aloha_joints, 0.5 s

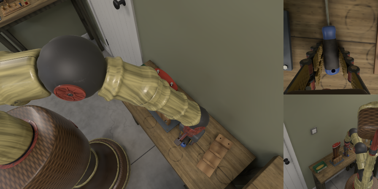R joints 47 53 25 68 0 33 -38, 494 -492 22, 0 0 -100, -14 -99 0, 32. Torso joints 263. Base. Camera 267 -521 813, 32 40 -86, 62 -78 -13
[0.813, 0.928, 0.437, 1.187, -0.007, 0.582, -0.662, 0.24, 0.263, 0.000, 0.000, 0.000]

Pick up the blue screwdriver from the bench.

[0.815, 0.800, 0.429, 1.262, 0.007, 0.640, -0.684, 0.00, 0.264, 0.000, 0.000, 0.000]
